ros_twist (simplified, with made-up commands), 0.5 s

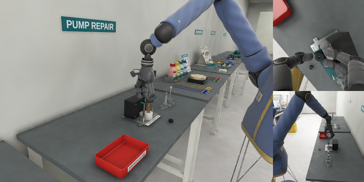R 734 79 952, 1 0 -100, 55 -84 0, 28, tips 0 -26 158, 15 24 160, -15 25 160. Camera 623 958 1289, 17 -94 -31, -98 -19 4

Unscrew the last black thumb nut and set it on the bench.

twist: {linear: {x: 0.006, y: 0.000, z: 0.000}, angular: {x: 0.01, y: 0.00, z: -2.00}}
gripper: {position: 0.027}
thumb: {thumb_x: 0.000, thumb_y: 0.003, thumb_z: 0.000}
index: {index_x: 0.000, index_y: 0.000, index_z: 0.000}
middle: {middle_x: 0.000, middle_y: 0.000, middle_z: 0.000}
